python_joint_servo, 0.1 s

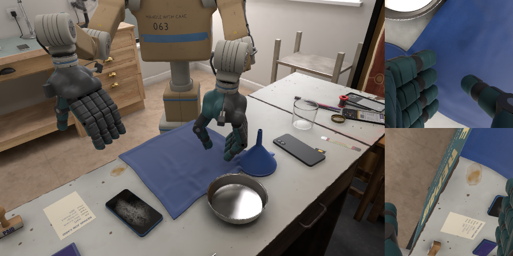R joints 68 11 53 16 -112 -57, 712 -165 148, 9 1 -100, 34 94 4, 156, tips 0 -96 181, 43 93 184, 14 93 184, -14 93 184, -43 93 184. L joints 57 16 58 -156 112 -83, 671 215 70, -1 -11 -99, -7 -99 11, 35, tips 0 33 180, 43 -29 183, 14 -29 183, -14 -29 183, -43 -29 183. Torso joints 525. Camera 1304 229 550, -82 -12 -55, -10 99 -6
right.servo_j([1.188, 0.193, 0.922, 0.277, -1.948, -0.989])
right.gripper.move(0.156)
right.move_thumb(0.000, -0.096, 0.181)
right.move_index(0.043, 0.093, 0.184)
right.move_middle(0.014, 0.093, 0.184)
right.move_ring(-0.014, 0.093, 0.184)
right.move_little(-0.043, 0.093, 0.184)
left.servo_j([0.996, 0.275, 1.014, -2.715, 1.953, -1.448])
left.gripper.move(0.035)
left.move_thumb(0.000, 0.033, 0.180)
left.move_index(0.043, -0.029, 0.183)
left.move_middle(0.014, -0.029, 0.183)
left.move_ring(-0.014, -0.029, 0.183)
left.move_little(-0.043, -0.029, 0.183)
torso.move(0.525)

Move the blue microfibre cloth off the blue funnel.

right.servo_j([1.187, 0.192, 0.920, 0.277, -1.945, -0.990])
left.servo_j([0.993, 0.274, 0.993, -2.738, 1.941, -1.472])
left.gripper.move(0.036)
left.move_thumb(0.000, 0.032, 0.180)
